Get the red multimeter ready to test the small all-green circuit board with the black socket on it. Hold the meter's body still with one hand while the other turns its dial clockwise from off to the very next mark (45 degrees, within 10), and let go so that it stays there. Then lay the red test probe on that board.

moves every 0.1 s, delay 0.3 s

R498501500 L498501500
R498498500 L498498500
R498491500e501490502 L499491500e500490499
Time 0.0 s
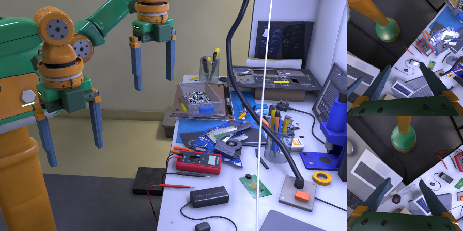C528 R453588370499600500576501565080e407537350 L488574421500600499576500565080e474528468

R498483500e501482501 L499483501e500482499
R498478501e501478502 L498478501e499477499
R498477501e501478502 L498477500e499477499
R498479500e501478502 L498478500e500478499
R499483500e501480501 L498483500e501480500
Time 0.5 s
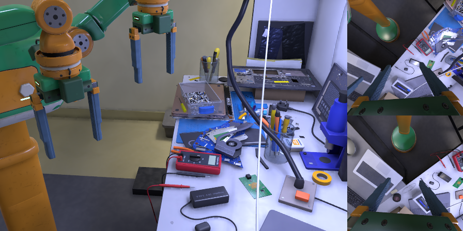C528 R453582370499600500576501565080e407533350 L488568421500600499576501565080e474524468

R499490500e501485500 L498490500e502485501
hold
R498501500
hold
hold
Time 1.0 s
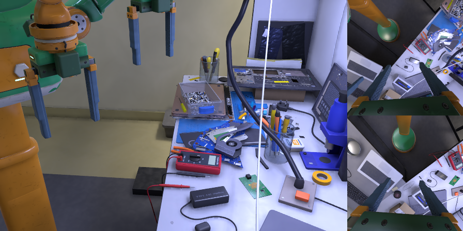C528 R453573370499600500576501565080e408522350 L488559421500600499576501565080e474513468

hold
L508512503503506496500
L519524505506512493500
L529535507510517490500
L535542508512522487500
L536544510513525487500
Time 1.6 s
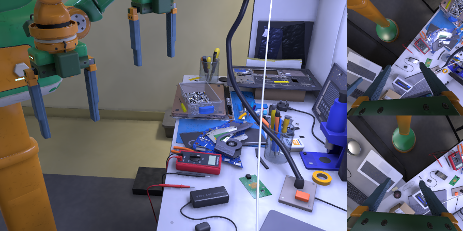C528 R453573370499600500576501565080e407522350 L489561421502600501579498562080e475514468

L533542511512526488500
L530541511512526489500
L528539511512527489500
L524537511512527490500
L521536510512527490500
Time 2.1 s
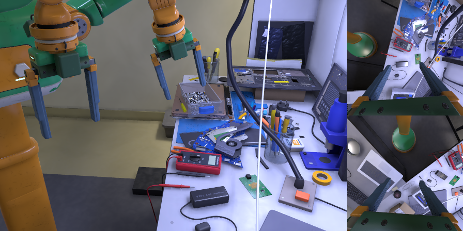C528 R453573370499600500576501565080e407522350 L508583426526595517593471522080e481520465

L517535511513527491500
L513533511513527492500
L510531511513527492500
L506530511513527492500
L501529512514527492500
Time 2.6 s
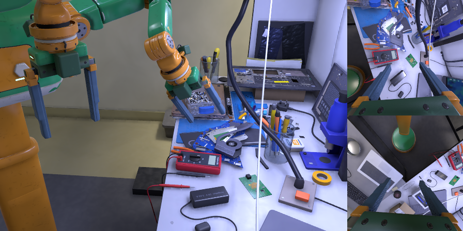C528 R453573370499600500576501565080e407522350 L521604432551584518584457467080e484529465

L497527512514527491500
L492526511514526491500
L487524511514525491500
L482521512515524489500e473536529
L477519512515523487500
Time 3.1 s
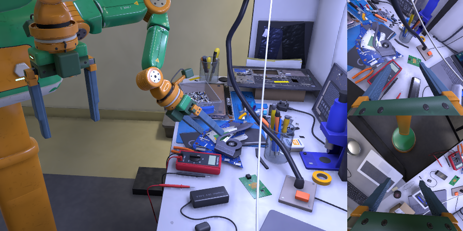C528 R453573370499600500576501565080e407522350 L524620439570571507548461421080e485539467

L471516512516522486500
L466514512517520485500
L468511508513515487500
L474507505509511490500
L485504503505506495500
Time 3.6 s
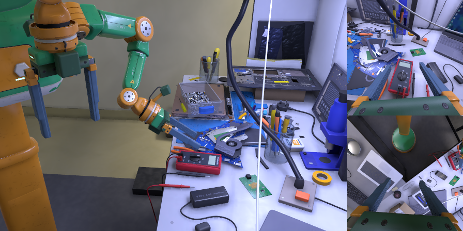C528 R453573370499600500576501565080e407522350 L513631446584554491500483401080e470559481

L495502501502502498500
hold
hold
hold
hold
